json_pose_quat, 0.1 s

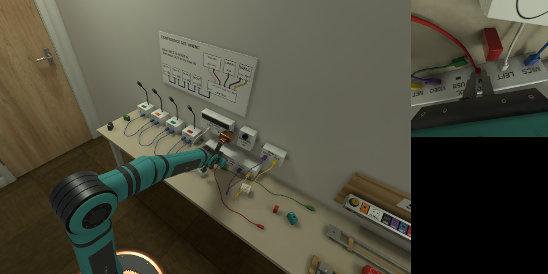R 803 117 40, 69 13 -71, -18 98 1, 11. Base. Camera 179 -367 880, 53 54 -65, 74 -67 5
{"arm": {"position": [0.803, 0.117, 0.040], "rotation": [0.381, -0.081, 0.920, 0.039], "gripper": 0.011}, "base": [0.000, 0.000, 0.000]}

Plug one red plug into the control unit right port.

{"arm": {"position": [0.803, 0.117, 0.041], "rotation": [0.380, -0.081, 0.921, 0.039], "gripper": 0.026}}
